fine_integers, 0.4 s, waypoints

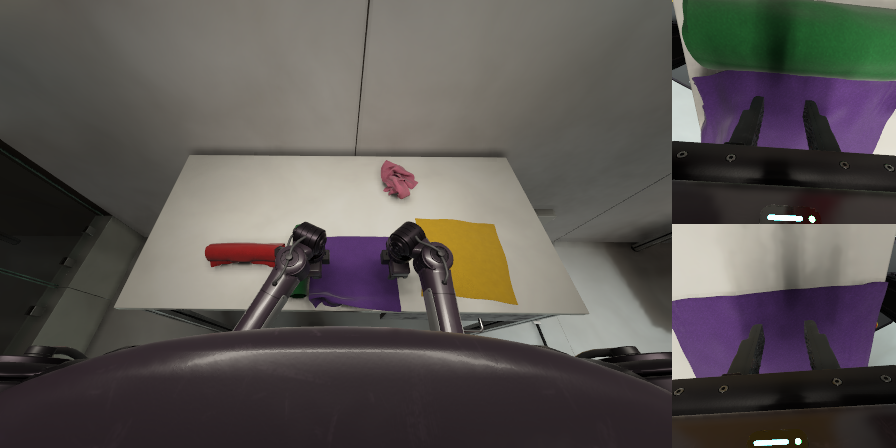R 391 -175 935, 0 0 -100, -100 1 0, 40. L 392 62 934, 0 -1 -100, 100 -1 0, 40. Base. Head 0 58. Camera 123 0 1642, 53 0 -85, 0 -100 0
39064,-17529,93450,-22151,22265,-56,4047,39158,6236,93409,22265,22094,-54,3988,0,0,0,-2,10135

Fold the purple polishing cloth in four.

39017,-17551,89330,-22151,22261,-59,4047,38967,6174,89371,22221,22242,33,3988,23,12,0,-2,10123
